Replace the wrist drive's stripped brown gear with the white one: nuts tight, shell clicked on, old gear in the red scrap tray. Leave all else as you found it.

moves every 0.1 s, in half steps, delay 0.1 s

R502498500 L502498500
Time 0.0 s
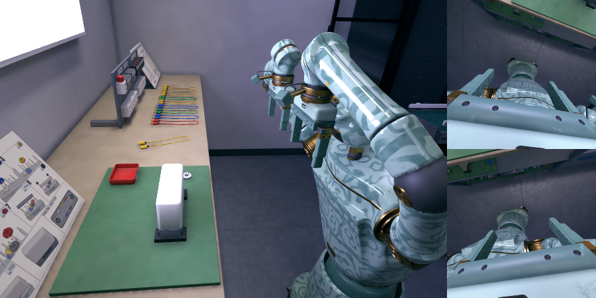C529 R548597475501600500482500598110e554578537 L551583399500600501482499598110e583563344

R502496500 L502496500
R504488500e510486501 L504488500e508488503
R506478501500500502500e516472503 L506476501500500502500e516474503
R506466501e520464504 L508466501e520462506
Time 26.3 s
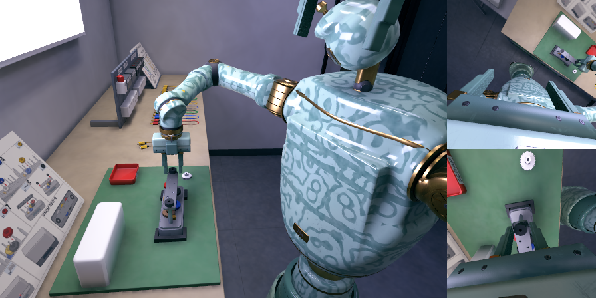C529 R466631445501600500600499507035e494565510 L536515351484598493455499589110e593497316

R500500500498604501500
R501500502498604501500
R501498502500606500500
R502498499500604500500
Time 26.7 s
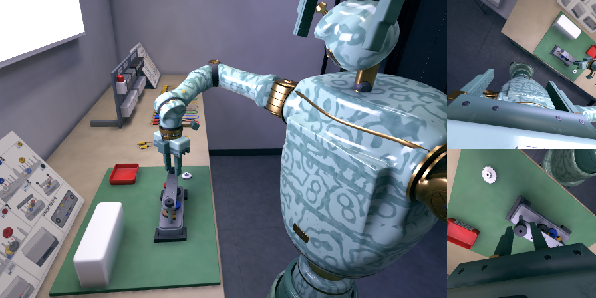C529 R465631445500600499574499432035e494566510 L536515351484598493455499589110e593498316

R502500499500602500500e501498502
R500500500498604501500
R500498500498604501500
R502500501500606500500
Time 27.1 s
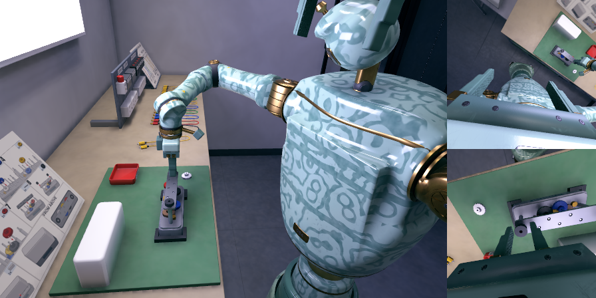C529 R465631445500600499503499400035e494566510 L536515351484598493455499589110e593497316

R500500500500604500500
R500500500500604500500
R502498499498604501500
R502498499498604501500e500498500
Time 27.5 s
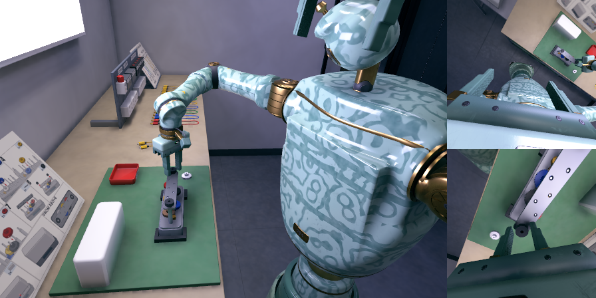C529 R465631445500600500430500429035e494568510 L536515350484598493455499589110e593498316

R500500500498604499500
R500500500498604499500
R500500500500604500500
R500498500500598500500
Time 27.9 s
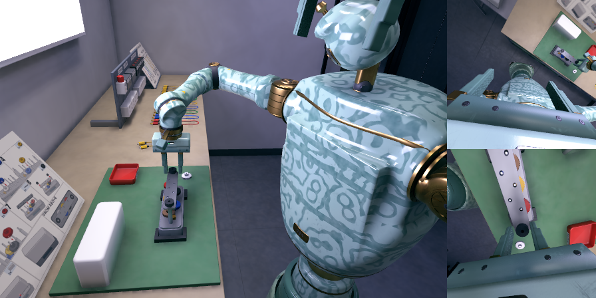C529 R465632445500600499400500501035e494568511 L536515351484598493455499589110e593498316

R502498499500560500500
hold
hold
R500500500500500500481
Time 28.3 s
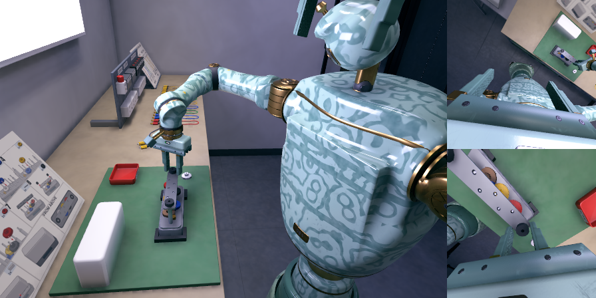C529 R465631445500600500407500537035e494569510 L536515351484598493455499589110e593498316

hold
hold
hold
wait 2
R504500499500454500500
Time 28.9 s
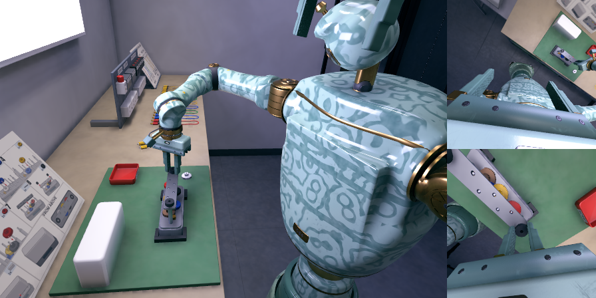C529 R465631445500600500407500538025e494569510 L536515351484598493455499589110e593498316

R504500499500410500500
R504500501500396500500e499490498
R502500501502394499500
R502500499502392499500
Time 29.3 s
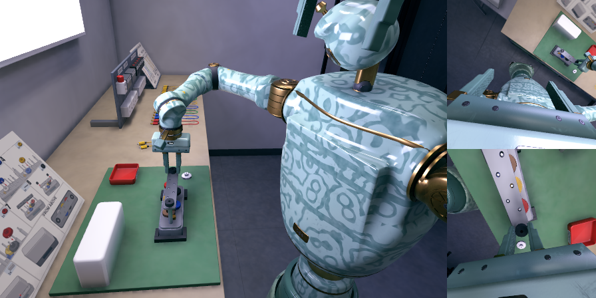C529 R465631445500600500401500486025e494568510 L536515351484598493455499589110e593498316

R502500499500394500500
R502500499500394500500
R502500499500394500500
R502500499501394502500
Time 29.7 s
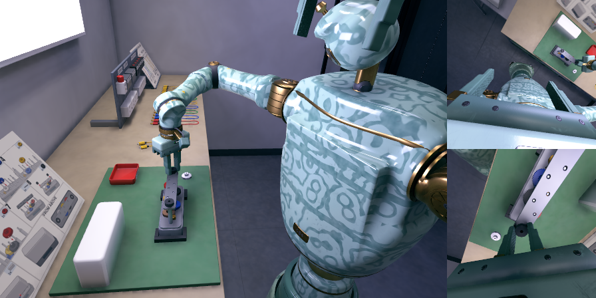C529 R465631445501600500442500418025e494567510 L536515351484598493455499589110e593498316

R502500499502396501500
R502500499502396499500e498488499
R502498499502394499500
R501498498502394499500
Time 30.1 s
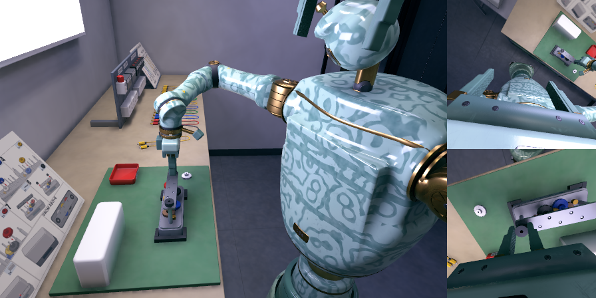C529 R465631445500600500519500402025e494566510 L536515351484598493455499589110e593498316

R501500498502396499500
R501500498501396502500
R503498497501396502500
R503498497502394499500
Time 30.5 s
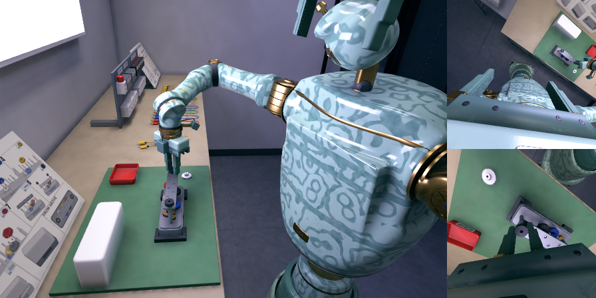C529 R465631445501600500584499446025e494565510 L536515351484598493455499589110e593498316

R503500497502394499500
R503500497500394500500e497490497
R503500497500396500500
R503500497500396500500
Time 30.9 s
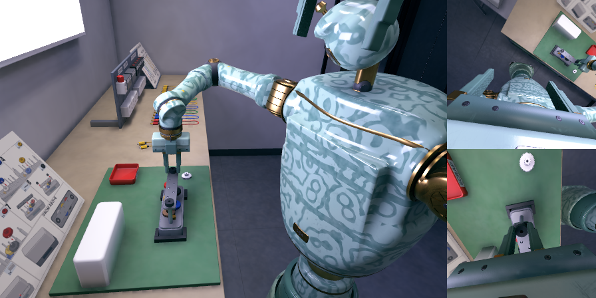C529 R465631445500600500597500524025e494564510 L536515351484598493455499589110e593498316

R503500497500396500500
R503500497502396499500
R503500497502396499500
R505500496500396500500
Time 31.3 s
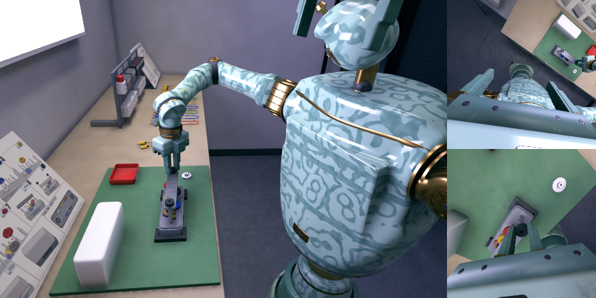C529 R465631445500600500550500586025e494563510 L536515351484598493455499589110e593498316

R505500496502402499510e498492499
R504500499502440499500
R501498498500480500500
hold
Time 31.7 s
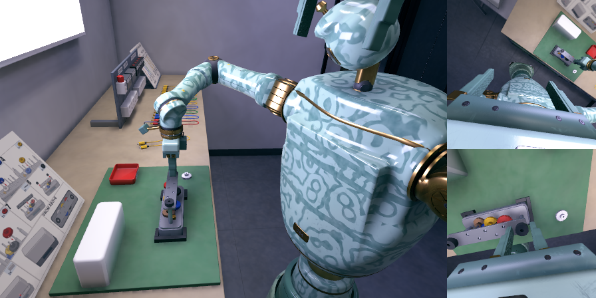C529 R465631445500600500487500599035e494562510 L536515350484598493455499589110e593497316

R501500502500508500500
R501500502500546500500
R500498500498584501500
R500498500498602501500
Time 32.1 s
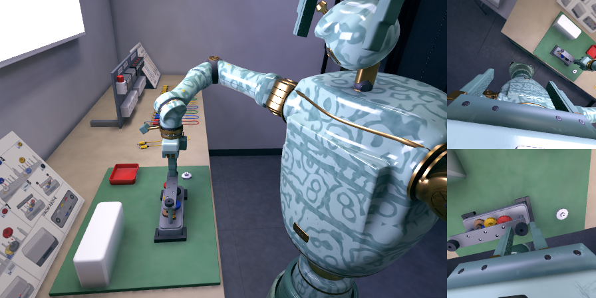C529 R466631445500600500500500600035e494563510 L536515351484598493455499589110e593497316

R502500499498604499500e501502502
R502500499498604499500
R500498500500604500500
R500498500500604500500
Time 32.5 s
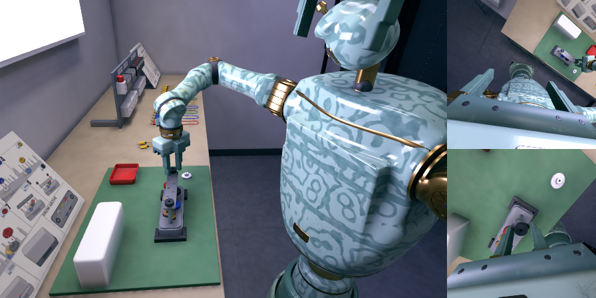C529 R465631445501600499571500570035e494564510 L536515351484598493455499589110e593497316

R502500499498606501500
R502500499498606501500e501500502
R501500502500604500500
R500498500500604500500
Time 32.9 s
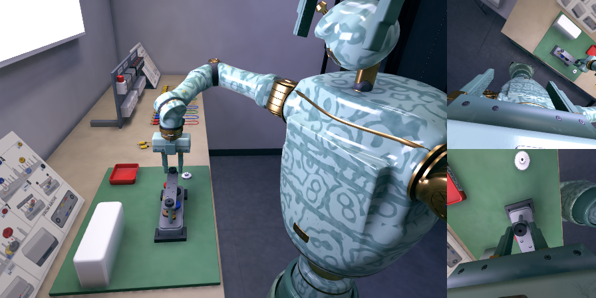C529 R466631445500600500600500496035e494564510 L536515351484598493455499589110e593498316

R500500500498604501500
R500500500498604501500
R502498501500604500500
R502498499500604500500
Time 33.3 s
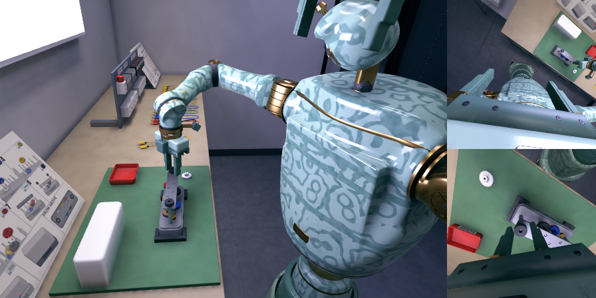C529 R465631445500600500567499426035e494566510 L536515351484598493455499589110e593498316

R500500500498604501500e500498500
R500500500498604501500
R500498500500604500500
R502500499500606500500
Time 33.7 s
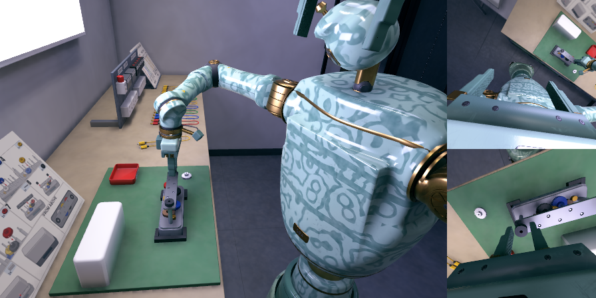C529 R465631445500600500493500400035e494566510 L536515351484598493455499589110e593498316

R502500499498604501500
R501500502498604501500
R501500502499604498500
R502498499499604498500e497498497
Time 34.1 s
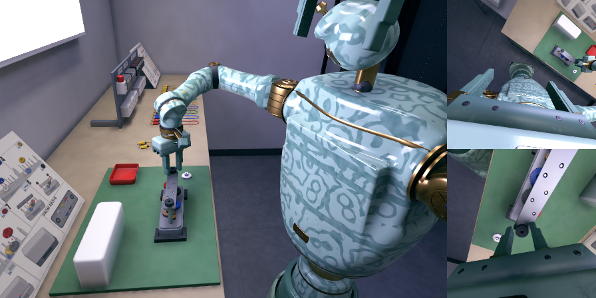C529 R465631445500600500423500437035e494568511 L536515351484598493455499589110e593498316

R501498498498604501500
R500498500498604501500
R501500502500596500500
R500500500500558500500
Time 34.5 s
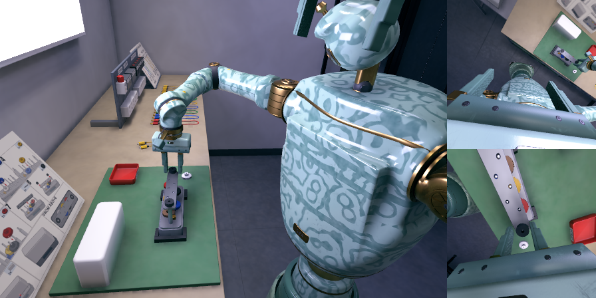C529 R465631445500600499401500512035e494568511 L536515350484598493455499589110e593498316

R502500499500520500500
hold
R500500500500500500481
hold
